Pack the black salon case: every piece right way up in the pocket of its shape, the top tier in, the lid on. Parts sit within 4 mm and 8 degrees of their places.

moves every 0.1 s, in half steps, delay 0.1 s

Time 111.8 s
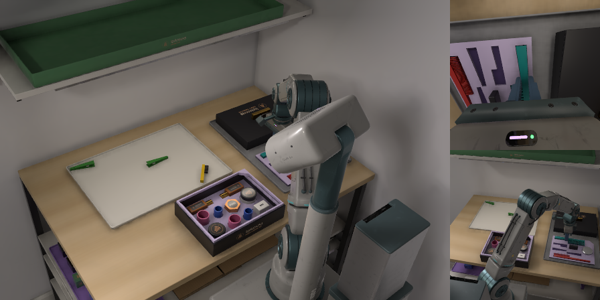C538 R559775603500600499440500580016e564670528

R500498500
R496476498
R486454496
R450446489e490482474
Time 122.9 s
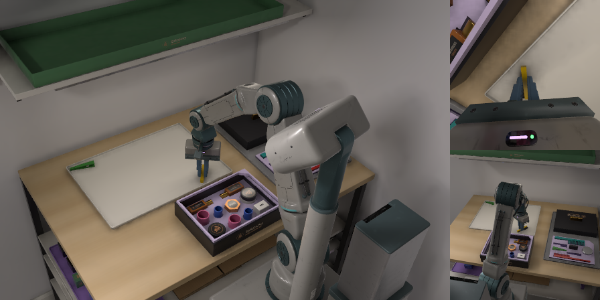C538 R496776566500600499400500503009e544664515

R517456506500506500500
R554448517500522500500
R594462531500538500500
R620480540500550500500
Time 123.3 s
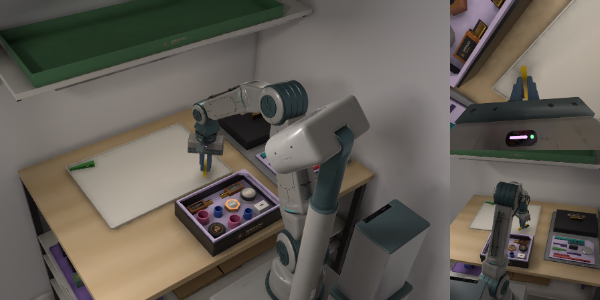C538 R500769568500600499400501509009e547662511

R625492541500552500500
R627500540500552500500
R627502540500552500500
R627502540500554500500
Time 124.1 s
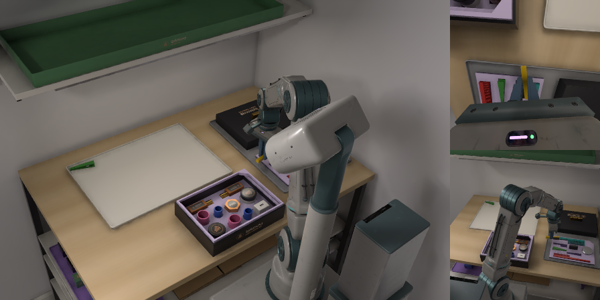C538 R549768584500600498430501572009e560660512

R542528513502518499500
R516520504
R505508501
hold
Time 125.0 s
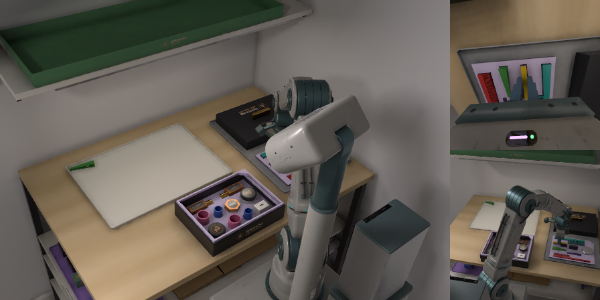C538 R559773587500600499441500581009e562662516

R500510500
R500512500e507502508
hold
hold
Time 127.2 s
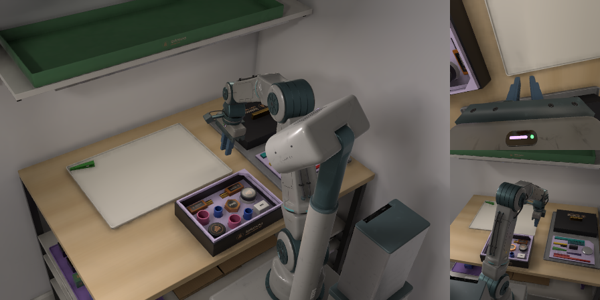C538 R510763583489599499448495585021e549662513

R366492487501506509500
R366490487502506511500e458520515
R366490487502506511500
R366490487502506511500
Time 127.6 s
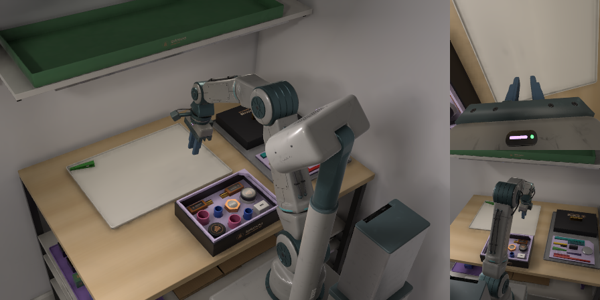C538 R483761580484599500452492588022e540666515

R366492487502506511503
R366490487502508511500
R367490489502508511500
R366490487502506511500
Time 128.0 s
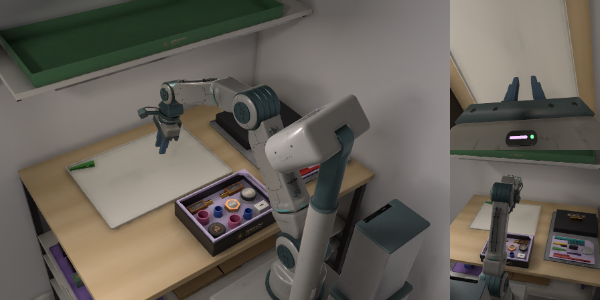C538 R456759577477597501457489590025e528672518

R366492487502506511500
R366492487501506509500
R364492488503506510500
R367492489503506510500
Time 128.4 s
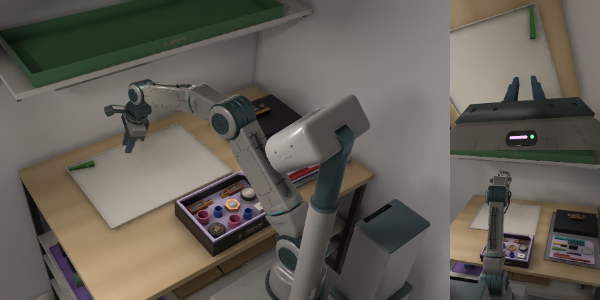C538 R429758574471596503462486591025e514682519

R376500488503506510500
R388512490502506508500
R417524492501504506500
R447528496
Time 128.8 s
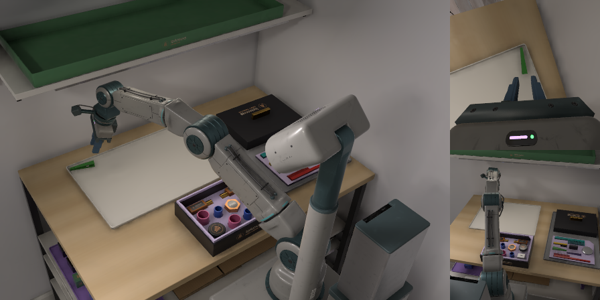C538 R405758572466594506467483593025e497700519

R477520500500502504500
R491510501
R498500501501500502500
hold
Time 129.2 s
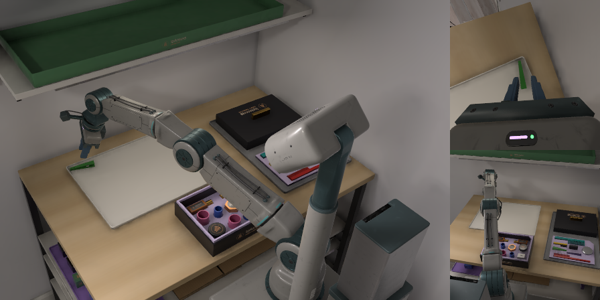C538 R397762571464593506469482593025e492709520

R500502500
hold
hold
R500520500
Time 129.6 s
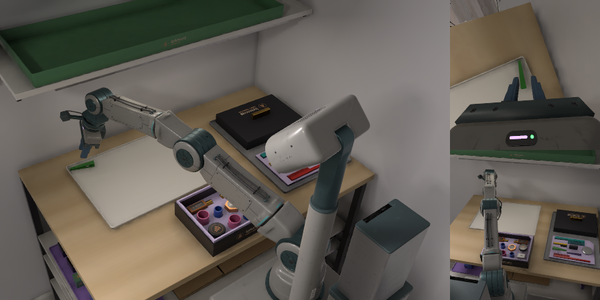C538 R397762571464593507468481593025e492709520

R501540502
R503556501
R500556500
R500544500
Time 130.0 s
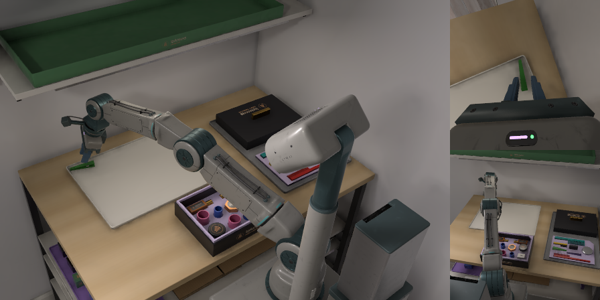C538 R398769572464593506468481593025e492709520

R500528500500500500475
R502512499
R500502500
R500502500
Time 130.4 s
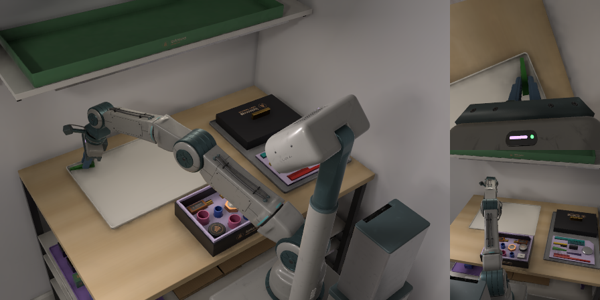C538 R398775571464593507468481593012e492710520

R500498500
R504476500
R517452502
R558446508498498501500
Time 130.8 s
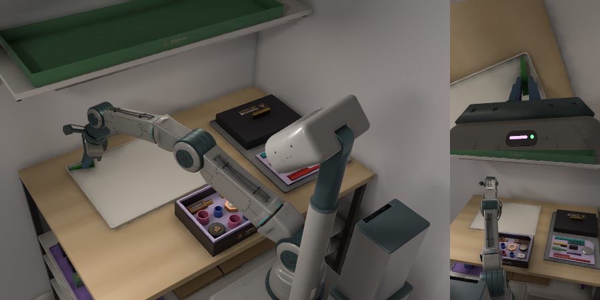C538 R398774571465593506468482593012e492710520

R601462511497496499500e578394508
R631478515496494498500e598388510
R639486513496494498500
R641494513494494497500
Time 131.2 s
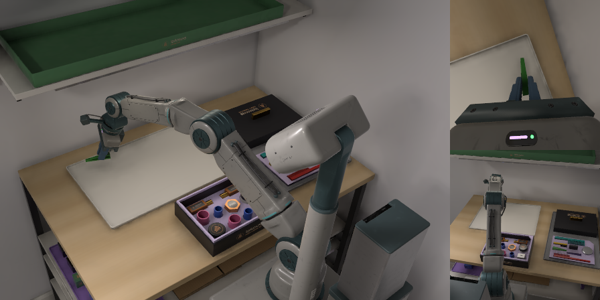C538 R414766573464593505466482592012e506691521

R643496512494494497500
R641496513494494497500
R641494513496492498500
R641494513496492498500
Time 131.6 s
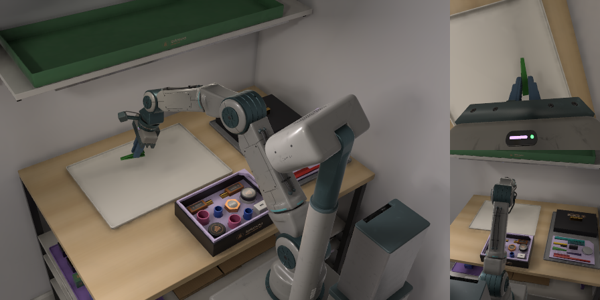C538 R443764576465594500462486592012e525676521

R641494513496494498500
R641496513495494496500
R640496514495494496500
R641496516494494497500
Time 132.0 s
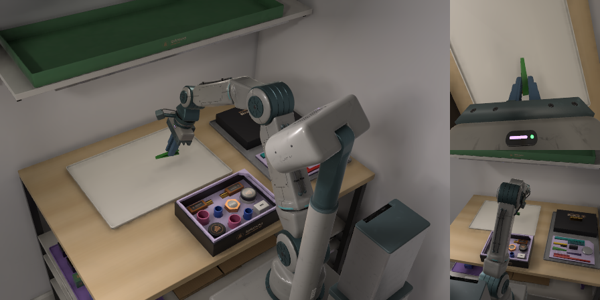C538 R471763578466594497458488590012e541668520

R641494513495494499500e569482492
R641494513496492498500
R641494513496492498500
R640496514495494496500
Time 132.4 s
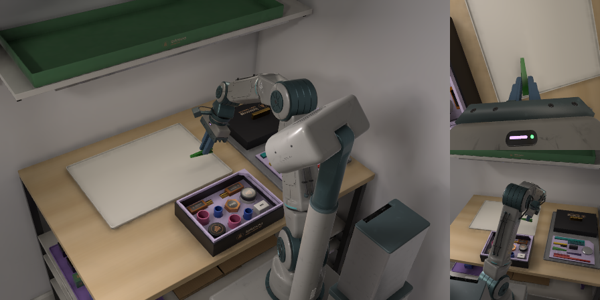C538 R499762581468594493454491588012e554664517

R641496513495494496500
R641494513496494498500
R641494513496494498500
R642496515496494498500
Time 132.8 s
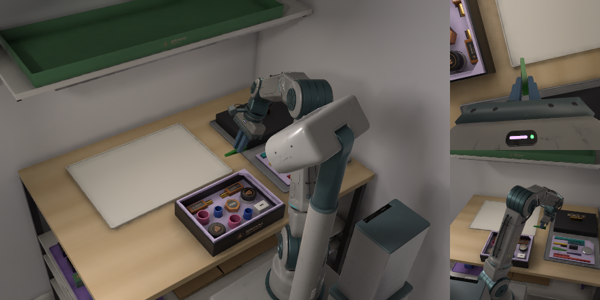C538 R527761584470595489449494586012e564662516

R640496514495494496500
R641496513495494496500
R640496514496494498500e550514515
R641496513496492498500
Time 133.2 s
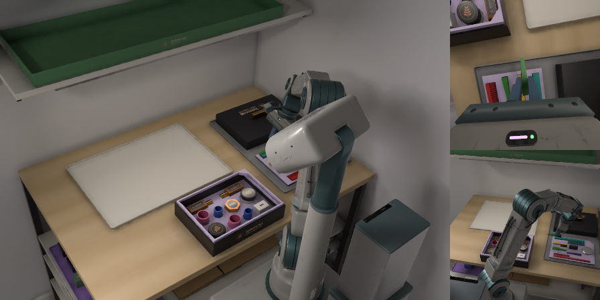C538 R555760587472595485446497584012e572663518

R639498513496494498500
R613524509498494497500
R582552506498496497500
R544564505
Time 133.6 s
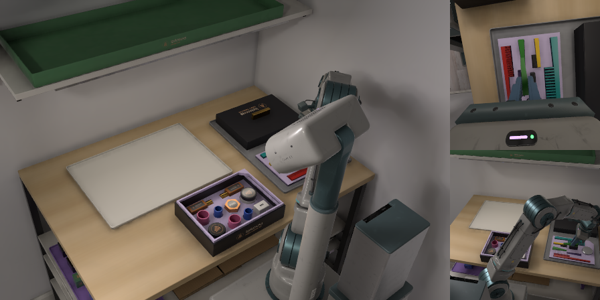C538 R582761590473595482442499582012e582668522

R515552503
R500530500
R497512499
hold
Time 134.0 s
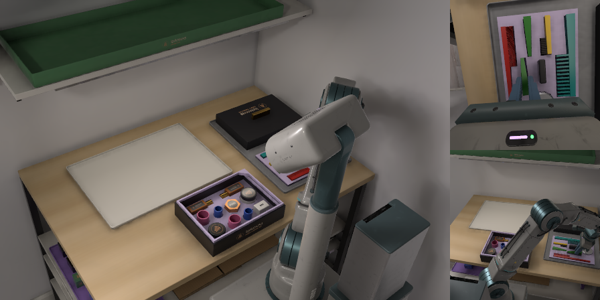C538 R587771590475595481441501581012e585672527

hold
hold
R500500500500502500500
R500502500500506500500
R498506501500506500500
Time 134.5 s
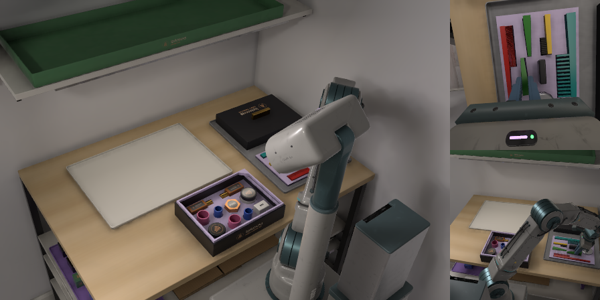C538 R587772590475595481442501581012e584672527

R498510501500504500500
R500512500
R502508499
R500504500
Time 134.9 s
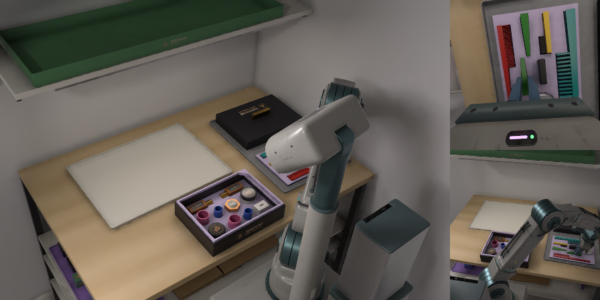C538 R587773591474595482444501583012e585672527

R500500500
hold
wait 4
R500500500500500500510
hold
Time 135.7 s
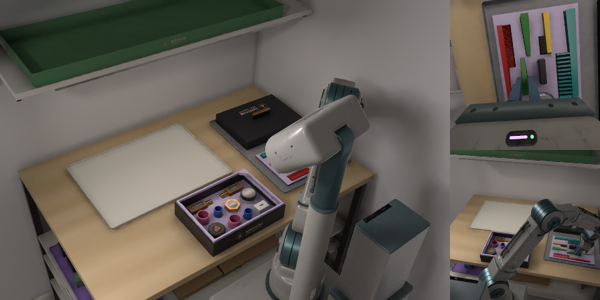C538 R587773591474595482444501583012e585672527

hold
hold
R500488500
R500466500
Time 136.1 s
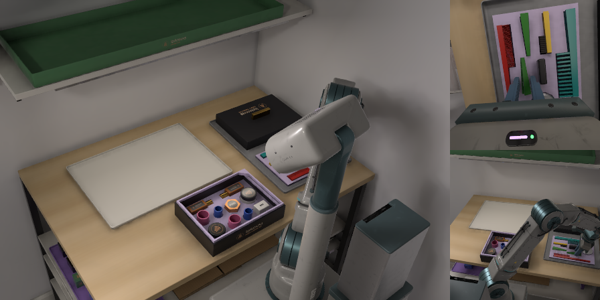C538 R587773591474595482444501583022e585672527

R493450504504500495500
R481448511512498484500
R468462516519496473504
R459482521524496465500
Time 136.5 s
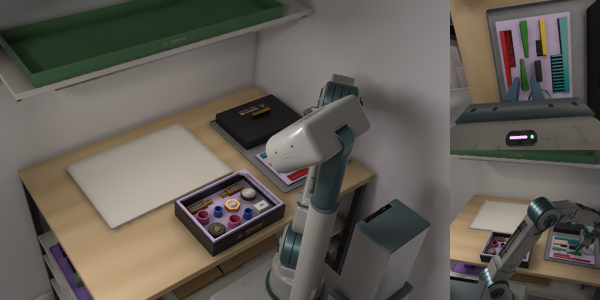C538 R586765592478596485444500583022e581668523

R465500520521496469500
R476512514514498480500
R490514506507498492500
R497508502502500496500
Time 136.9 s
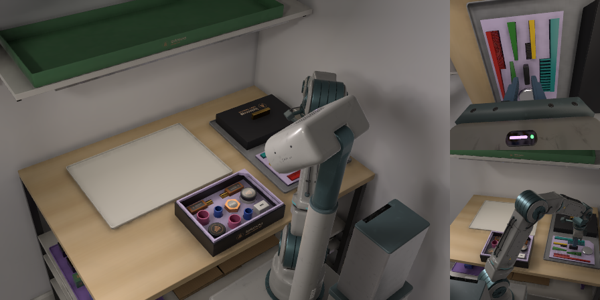C538 R579764595498600498442500581026e572664518

R500502500
hold
hold
hold
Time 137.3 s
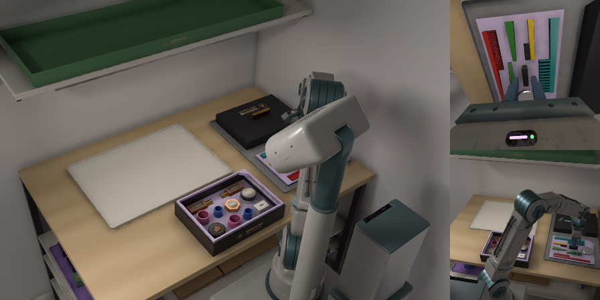C538 R579765595499600499442500581026e572664518

R500514500
R500528500
R500538500
R500536500
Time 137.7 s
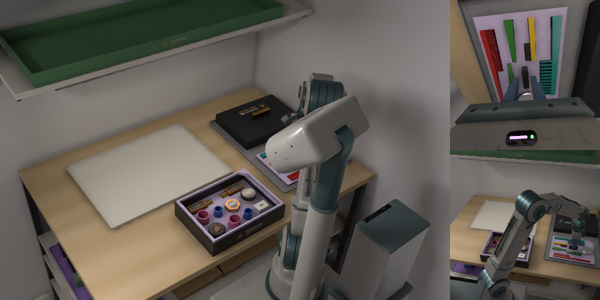C538 R579769595499600499442500581026e572665520

R500530500
R500520500500500500474
hold
hold
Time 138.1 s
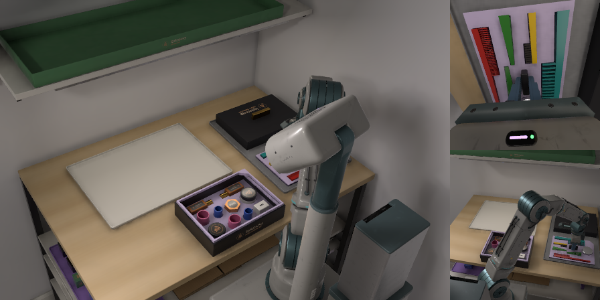C538 R579774595499600499442500581013e572666522

hold
R500498500
R498476497
R491452489
R466432462500498500500
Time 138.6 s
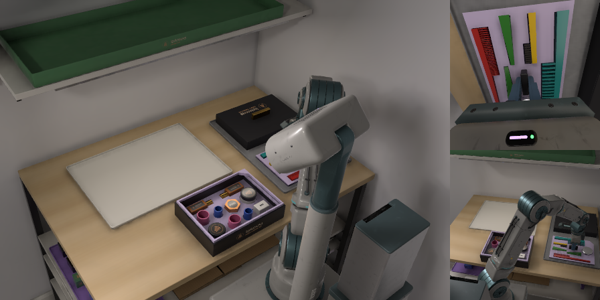C538 R579773595499600499442501581013e572666522

R440430431
R422434409
R419442403500498500500
R416460403
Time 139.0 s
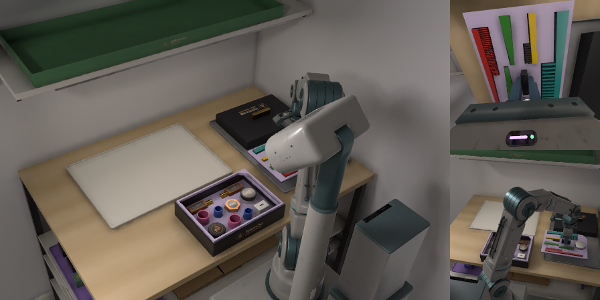C538 R569760583500600499441500581013e567658507

R412476399
R411486397500498500500
R412490396
R411490394
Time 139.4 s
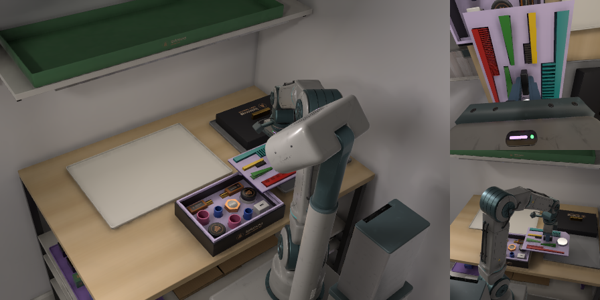C538 R552754563500600500440500580013e563652487

R411492394498498501500
R410492395
R412496399498498501500
R418506406
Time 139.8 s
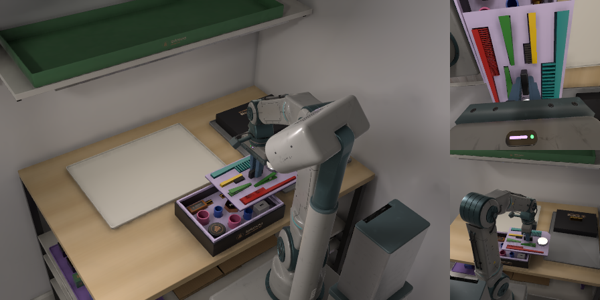C538 R535752542500600500439500579013e563650471

R430516418500498500500
R451524443
R470526464
R487518485498500501500
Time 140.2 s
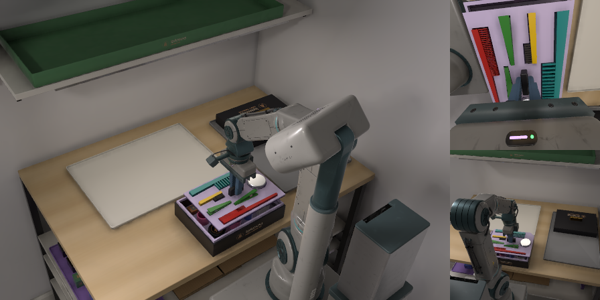C538 R521755526501600500438501579013e564651464

hold
hold
hold
R499500503
R498502504
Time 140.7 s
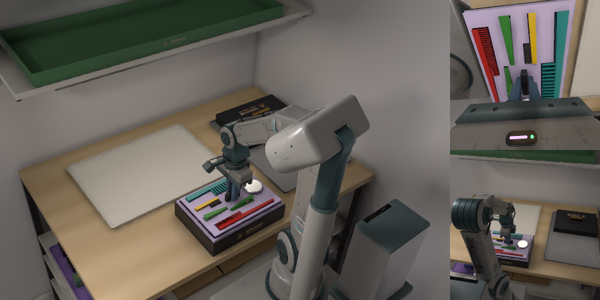C538 R520758524501600499438501579013e564651465

R497504502
R498506501
R500510500
R500512500
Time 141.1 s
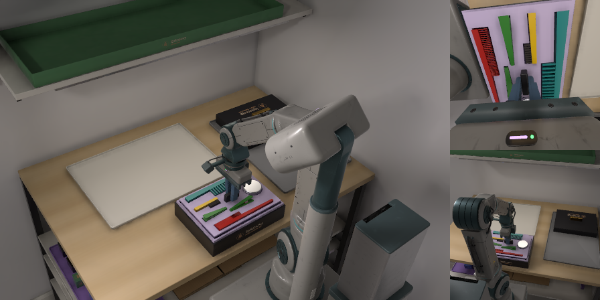C538 R519759524501600499438501579013e563651466

R500512500
R500510500
hold
R500502500
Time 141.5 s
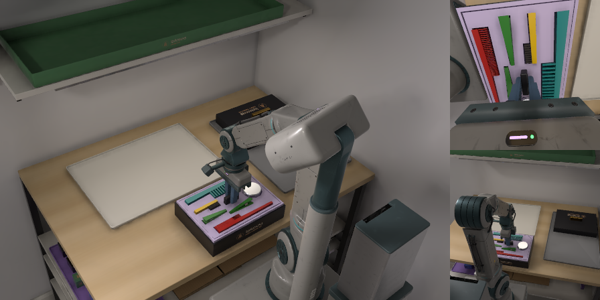C538 R519761524501600499438501579013e562650468

hold
hold
R500498500
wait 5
R502500499500500500510
R502500499500500500509
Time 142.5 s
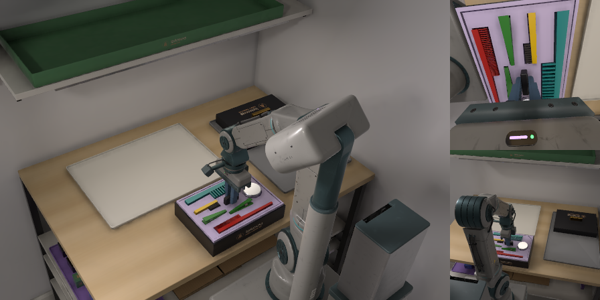C538 R519761524500600499438501579013e562651468

hold
hold
R500490500
R500468500
R501440506
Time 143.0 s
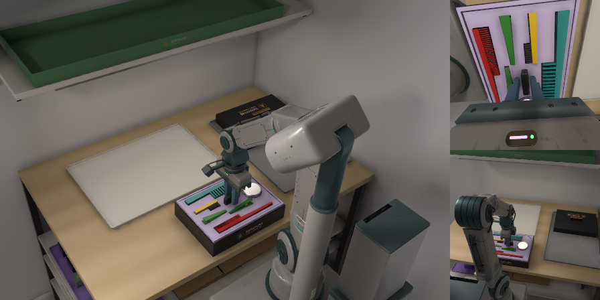C538 R519761524500600499438501579022e563651468

R504418523502500499500
R512420549504502495500
R522454587507502492500
R527490616507502489500
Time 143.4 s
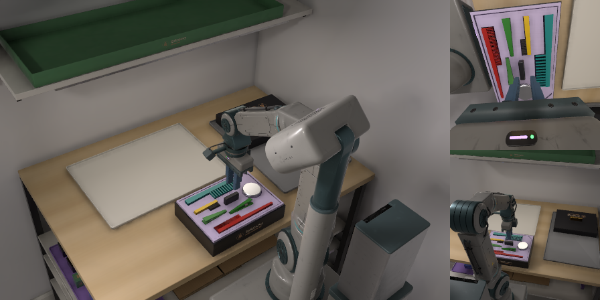C538 R520747529501600501439500579022e565651462

R532510632507502489500
R531510630509500488500
R533510629511500487500
R533510629511502487500
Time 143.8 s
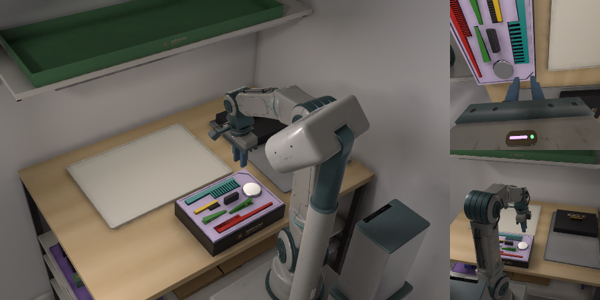C538 R526746553509599506439501579022e560651479

R533510629509502488500
R533508629509502488503
R531508630509500488500
R531510630512500489500
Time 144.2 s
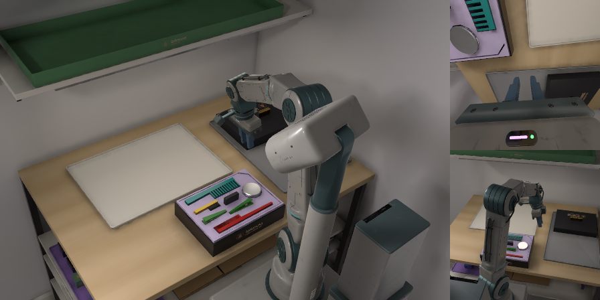C538 R532748578517598511440501580022e557655498

R531510630512500489500
R530508628512502489500
R530508628509502488500
R530508628509500488500e490562591
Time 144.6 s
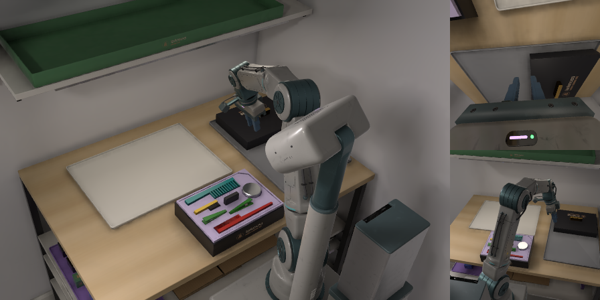C538 R538749604525595517441501581025e554663516

R531510630511500487500
R531510625512500489500
R525516612510500490500
R521522592507500492500
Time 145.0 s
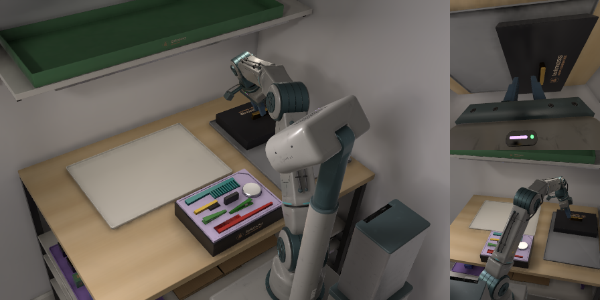C538 R544751629533592523441501581025e551677534

R513528562505500493500
R507526535
R501514513
R500504504
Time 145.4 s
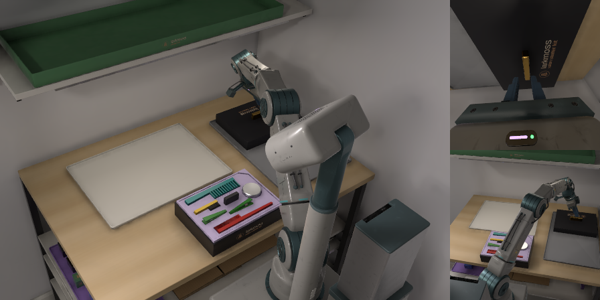C538 R547756643537589525442501581025e549688544

hold
hold
R495498475499500503500
R492494447499500505500
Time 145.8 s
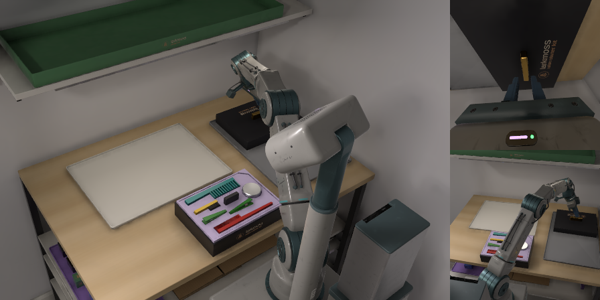C538 R547757643537589526442501581025e549689544

R487488408495500507500
R483488385493500511500
R479488371491498512500
R480486369491498512500
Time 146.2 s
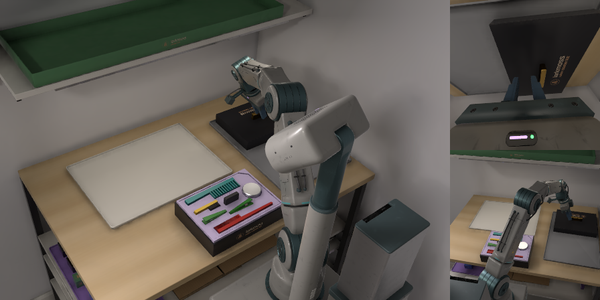C538 R544755625531592523441500581025e551676533

R480486369490498510500e525436412
R478486370488500511497
R480486369489500513500
R478486370489500513500
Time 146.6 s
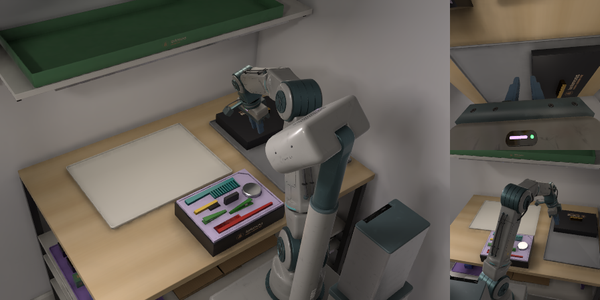C538 R540752598524595518440500580022e555662515

R477486368491500512500
R478486370490500510500
R477486368488498511500
R478484370488498511497
